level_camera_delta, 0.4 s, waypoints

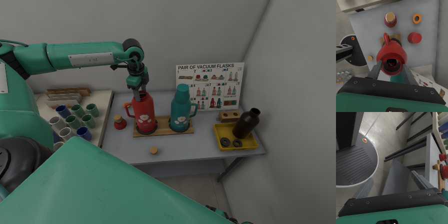R 130 740 43, -68 68 29, -44 -69 58, 110. L -128 463 497, -1 100 -1, 30 1 95, 57. Base. Head 27 50. Camera 734, 0 77 64, 100 0 0

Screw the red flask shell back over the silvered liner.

R500500500500500500500 L500509500500500500490 B500500500
